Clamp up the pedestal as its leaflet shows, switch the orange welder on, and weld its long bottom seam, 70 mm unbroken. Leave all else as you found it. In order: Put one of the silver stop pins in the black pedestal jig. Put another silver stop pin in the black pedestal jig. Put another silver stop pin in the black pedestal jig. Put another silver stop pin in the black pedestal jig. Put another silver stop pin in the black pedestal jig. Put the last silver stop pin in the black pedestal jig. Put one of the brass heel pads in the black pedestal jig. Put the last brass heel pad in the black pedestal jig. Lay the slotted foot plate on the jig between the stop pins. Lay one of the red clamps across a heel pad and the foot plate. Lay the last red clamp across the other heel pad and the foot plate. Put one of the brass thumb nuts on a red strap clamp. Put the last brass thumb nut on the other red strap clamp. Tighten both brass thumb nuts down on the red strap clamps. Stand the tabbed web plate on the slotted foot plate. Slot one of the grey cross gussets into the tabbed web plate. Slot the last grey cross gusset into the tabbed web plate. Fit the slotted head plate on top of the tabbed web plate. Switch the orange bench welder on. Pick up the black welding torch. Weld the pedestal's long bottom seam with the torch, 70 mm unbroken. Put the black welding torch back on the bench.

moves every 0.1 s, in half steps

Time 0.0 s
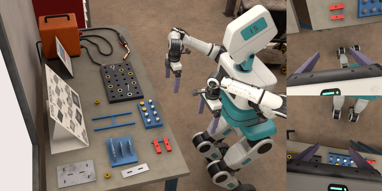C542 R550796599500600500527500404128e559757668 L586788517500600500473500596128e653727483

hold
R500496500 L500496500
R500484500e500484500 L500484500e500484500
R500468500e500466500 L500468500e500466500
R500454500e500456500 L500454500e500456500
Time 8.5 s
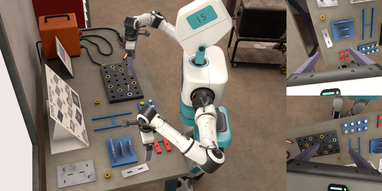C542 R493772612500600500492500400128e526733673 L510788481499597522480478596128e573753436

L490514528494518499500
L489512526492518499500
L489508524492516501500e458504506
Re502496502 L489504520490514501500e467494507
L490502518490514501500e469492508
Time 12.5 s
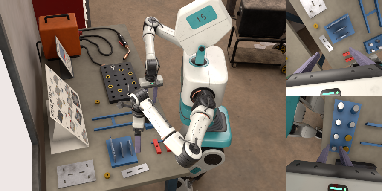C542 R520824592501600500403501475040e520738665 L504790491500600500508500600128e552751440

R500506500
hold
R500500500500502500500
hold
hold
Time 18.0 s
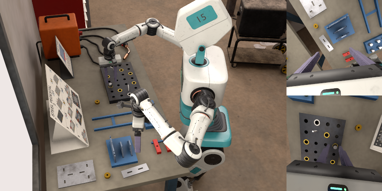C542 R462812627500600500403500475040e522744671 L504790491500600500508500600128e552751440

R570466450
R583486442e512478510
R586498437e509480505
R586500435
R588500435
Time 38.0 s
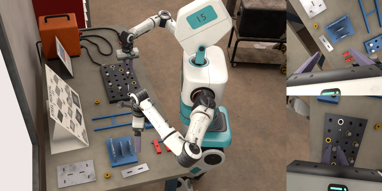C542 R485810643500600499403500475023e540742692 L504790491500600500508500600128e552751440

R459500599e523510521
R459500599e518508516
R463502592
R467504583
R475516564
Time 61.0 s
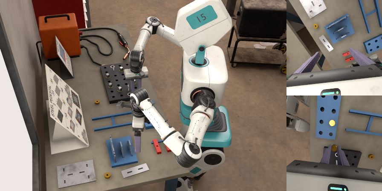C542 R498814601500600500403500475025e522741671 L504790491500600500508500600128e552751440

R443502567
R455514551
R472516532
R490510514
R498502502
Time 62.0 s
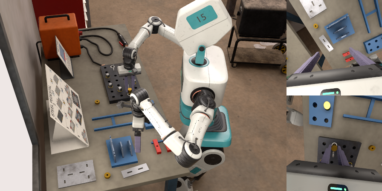C542 R489818611500600500403500476025e525744677 L504790491500600500508500600128e552751440

R500520500
R500520500
R500522500
R500524500
R500516500
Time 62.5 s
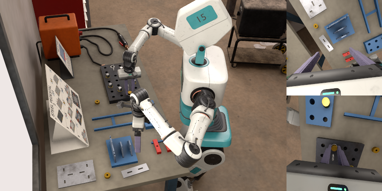C542 R489824611500600500403500475025e525746677 L504790491500600500508500600128e552751440

hold
R500502500
hold
R500502500500500500515
hold
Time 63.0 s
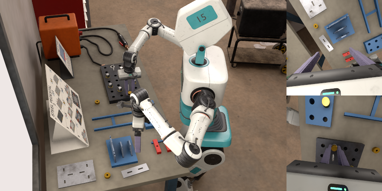C542 R489824611500600500403500476026e525747677 L504790491500600500508500600128e552751440

hold
hold
R502496498
R508474487
R518456473
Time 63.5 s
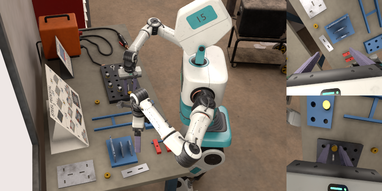C542 R491821609500600500403500476040e524746676 L504790491500600500508500600128e552751440

R533464451
R545484431
R552496422
R551500420e476486445
R551500420
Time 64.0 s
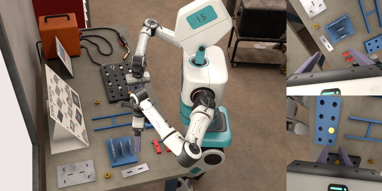C542 R503817590500600501403500476040e519741664 L504790491500600500508500600128e552751440

R550504424498500498500
R543514435
R532524453
R517530475
R505532491
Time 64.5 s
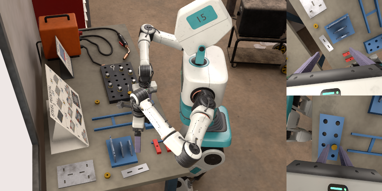C542 R511823577500600500403500476040e514743651 L504790491500600500508500600128e552751440

R500520500
R500506500
R500500500
hold
R500500500500500500472
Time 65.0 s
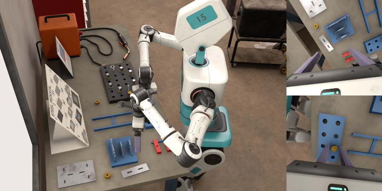C542 R511824577500600499403500476040e514744651 L504790491500600500508500600128e552751440

hold
hold
hold
hold
hold
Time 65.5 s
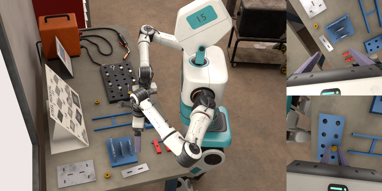C542 R511824577500600500403500476025e514744651 L504790491500600500508500600128e552751440

R500494500
R500462500
R499426504
R490416518
R482426533
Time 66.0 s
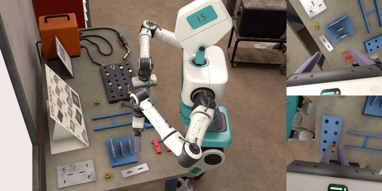C542 R510810579500600499403500475025e516738653 L504790491500600500508500600128e552751440

R468452559
R455476581e526496569
R451492594e531504574
R449498596e532510570
R449500596e534512566
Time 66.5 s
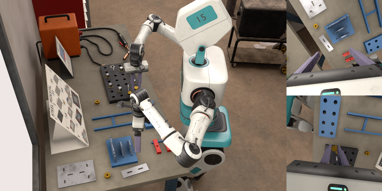C542 R498805603501600499403500475025e524737672 L504790491500600500508500600128e552751440

R451500596
R449500596
R449500594
R449500594
R449500596502500502500
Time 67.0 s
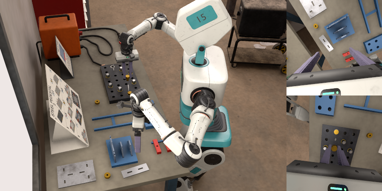C542 R484805629501600499403500475025e533742685 L504790491500600500508500600128e552751440

R449500596
R451500596
R449500596e514502514
R449500594e507500507
R449498594e503504504
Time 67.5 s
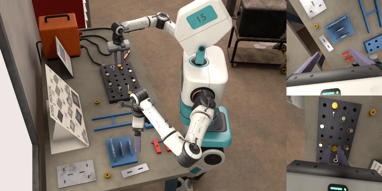C542 R471805656501600499403501475025e537744690 L504790491500600500508500600128e552751440

R451500594e498504498
R450502592
R452506588
R461518568
R474534546
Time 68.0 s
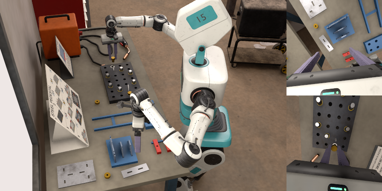C542 R460808679501600499403501476025e534746688 L504790491500600500508500600128e552751440

R485548522
R495552505
R498534500
R500512500
hold
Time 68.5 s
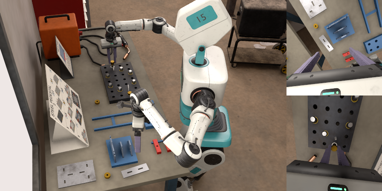C542 R459817681500600500403500475025e533750688 L504790491500600500508500600128e552751440

hold
R500508500
R500516500
R500520500
R500520500
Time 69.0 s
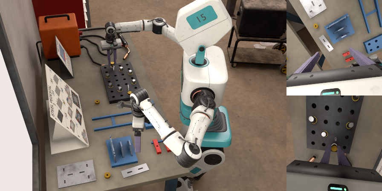C542 R459820680500600500403500475025e533752688 L504790491500600500508500600128e552751440

R500524500
R500524500
R500514500
hold
R500502500
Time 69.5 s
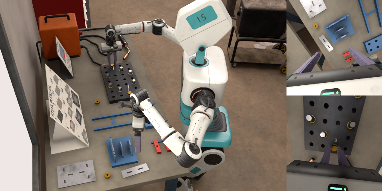C542 R459824680500600500403500475025e533753688 L504790491500600500508500600128e552751440

hold
R500502500500500500515
hold
hold
hold
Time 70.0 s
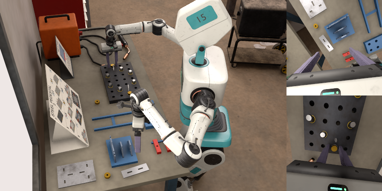C542 R459824680500600500403500475040e533753688 L504790491500600500508500600128e552751440

R502494500 L494502499500500502500
R508464499 L460510489501496504500
R520434495 L424520478499490506500
R547432489 L408526475499488506500
R574442483 L404528475499488508500e466494515
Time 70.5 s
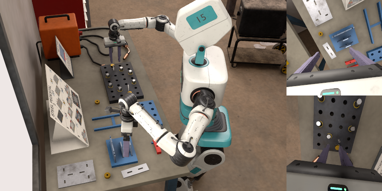C542 R466812679500600500403500475040e538749692 L488794487497600500501500600128e547752442

R590450481 L404526475497488510500
R596454478 L404524475497488510500
R596458476e566488537 L404528475499488510500
R596456476 L403528473499488510500
R598456476 L405526473497488510500
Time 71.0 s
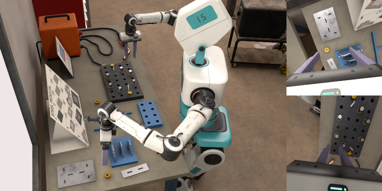C542 R492799672499600501403499475040e557746704 L461802480489599499490500599128e536751448

R596456476 L406526475497488510500
R596458478 L404526475497488510500
R594460479 L403526473497488510500e449500541
R582474480 L406526475498486512500e450502543
R565490485 L412528476498486512500e454504545
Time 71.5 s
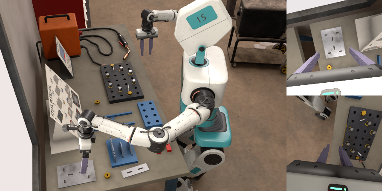C542 R516790666499600500403499475040e572747708 L436809474482598496478500597128e522753460

R535500491 L433538483
R512502496 L456540490
L479528495
hold
hold
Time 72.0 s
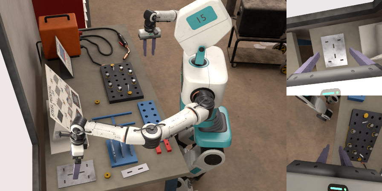C542 R519790665500600500403500475040e574748709 L428816472480598495476500597128e516755467

hold
R500500500 L498524498
L500548498500498500500
L500556498
L500548498
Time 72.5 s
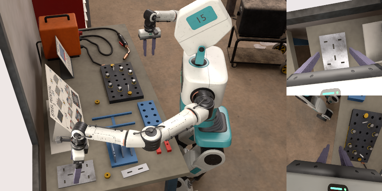C542 R519790665500600500403500475040e574748709 L428825472480598495475500597128e516759466

L500540500
L500532500
L500518500
L500506500
hold
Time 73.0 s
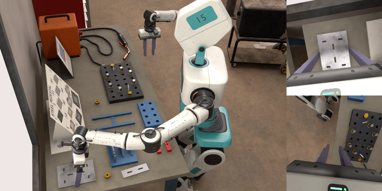C542 R519790665500600500403500475040e574748709 L428831472480598495475500597128e516762466

hold
L500500500500500500483
hold
hold
hold
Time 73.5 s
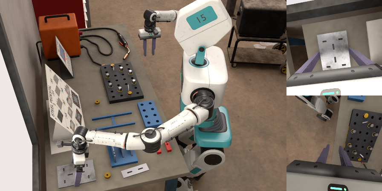C542 R519790665500600500403500475040e574748709 L428831472480598495475500597124e516762466

hold
hold
L500482500
L502448502
L513418506
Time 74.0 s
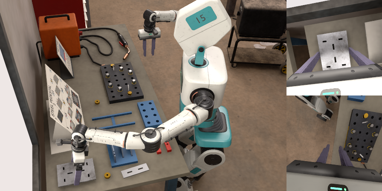C542 R518790665500600500403500475040e574748709 L428825472480598495475500597125e516760466

L536406513e531462465
L561424518e546468451
L578442523e557482446
L588454526e563490447
L591452528e562490453
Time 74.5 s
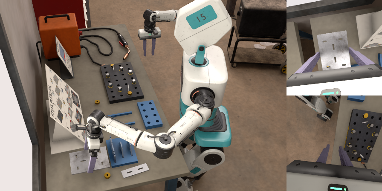C542 R518790665500600500403500475040e574747709 L447809477479598494475500597125e529754453

L591452528e555492462
L591454528e550492469
L591454528e552492470
L591456528e549492475
L583464527e545496477
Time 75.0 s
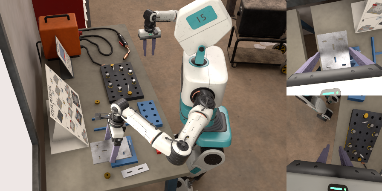C542 R519790665500600500403500475040e574748709 L472798483479598494475500597125e543752444

L570482522
L544494514
L519496505
L504494501
hold
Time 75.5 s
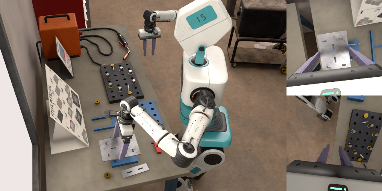C542 R518790665500600500403500475040e574747709 L480798485480598495475500597125e548752442

hold
B500500498
B500500493
B500500485
B500500477
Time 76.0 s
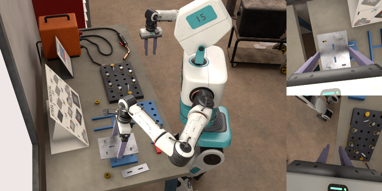C542 R521790667500600500402500479040e577747709 L477798489480598495478500598125e545752443

L501492504 B500500469
R502500502 B500500462
B500500455
R502500502 L500494502 B500500448
B500500442
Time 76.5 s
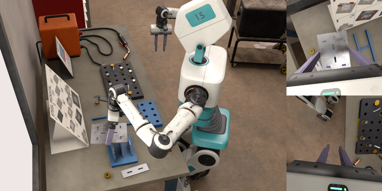C542 R539790679500600500400500495040e599748711 L465798511479598499495500600125e525752452

R502500502 B500500437
L502492502 B500500432
L502492502500500502500 B500500428
B500500424
B500500422
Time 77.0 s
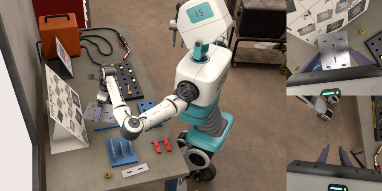C542 R570790690500600500403500523040e636748705 L453798549479598505522500597125e496752475

B500500420
B500500419
B500500418
B500500419
B500500420
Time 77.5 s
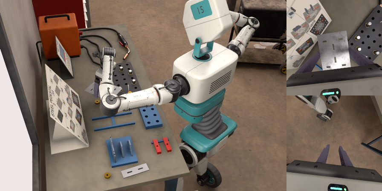C542 R608790692500600500414500552040e675748686 L453798594482598511551500586125e471752510

R502500500 B500500422
B500500425
B500500429
B500500434
B500500438
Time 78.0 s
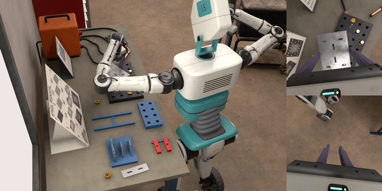C542 R640790684500600500432500573040e703748659 L464798632485598515573500569125e459752548

B500500444
R500500500 B500500450
B500500456
L500494498 B500500463
B500500471
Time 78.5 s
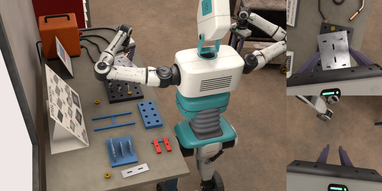C542 R658790675500600500445500584040e717748638 L476798653488598518583500555125e457752573

R500500500 B500500479
L500492498 B500500486
L499492496
R500500500 B504500499
B513500501
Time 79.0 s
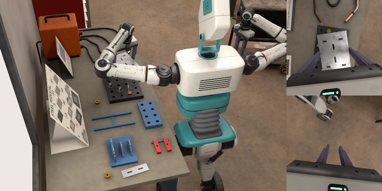C542 R661789674500600500448500585040e720748633 L479798658489598518585500552125e457752579

B524500500
B534500500
B542500500
B550500500
B556500500
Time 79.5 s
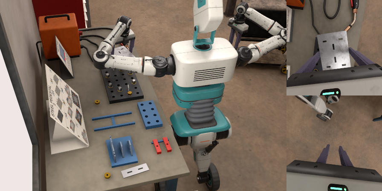C542 R657790696500600500448500585040e716747653 L474798680489598518585500552125e452752598

B561500500
B565500500
B567500501
B567500501
B565500500
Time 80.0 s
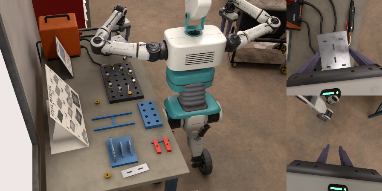C542 R649790732500600500448500585040e708747688 L466798715489598518585500552125e445752633

B562500500
B558500500
B553500500
B546500500
B538500501
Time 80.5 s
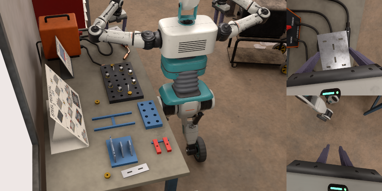C542 R642790761500600500448500585040e701747718 L459798744489598518585500552125e438752664

B529500501
B519500500
B509500500
B502500502
B499500508
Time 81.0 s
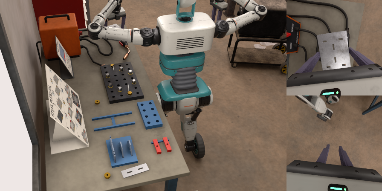C542 R640790768500600500447500585040e699747728 L458798750489598518585500553125e436752672

B499500515
B500500523
L500494498 B501500530
R500500500 B501500537
B500500543
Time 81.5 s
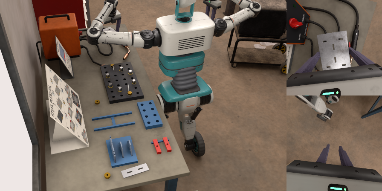C542 R629790774500600500438500579040e693747739 L449798736487598517578500562125e436752658

B500500549
R500500498 B500500555
B500500561
L500494498 B500500565
R500498500 B500500569
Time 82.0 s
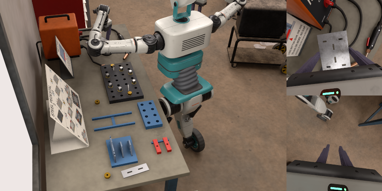C542 R602790783500600500422500563040e674747763 L436798706483598513562500578125e441752628

B500500573
B500500576
B500500579
B500500581
B500500582
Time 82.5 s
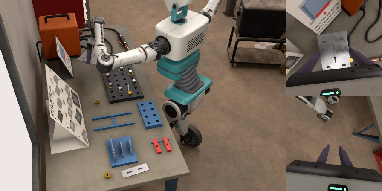C542 R566790786500600500407500537040e641747788 L431798662480598508536500593125e458753590

B500500582
B500500582
B500500582
B500500580
B500500578
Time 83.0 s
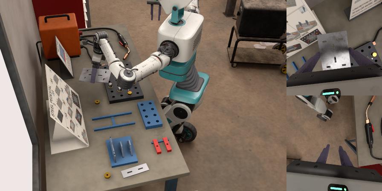C542 R529790778500600500400500506040e600747802 L439798618479598501506500600125e488753558

B500500575
B500500572
B500500568
B500500564
B500500558
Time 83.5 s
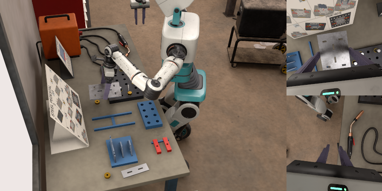C542 R502790762500600500402500480040e562747804 L456798584479598496479500598125e520753538

R502500502 B500500553
B500500547
B500500541
B500500534
L501492504 B500500528
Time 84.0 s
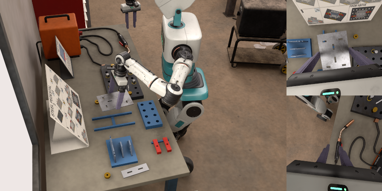C542 R487790749500600500407500464040e539747800 L471798566480598492464500593125e543753531

B500500521
R502500502 B500500513
R503500504 L498494502 B500500506
hold
hold
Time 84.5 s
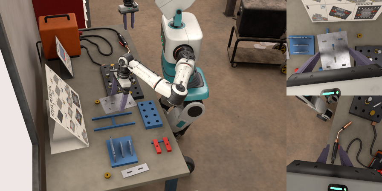C542 R485790746500600500408500461040e533747798 L474798563480598492461500592125e548752530

hold
hold
L500498544500526500500
L498504587500550500500
L497506605500560500500
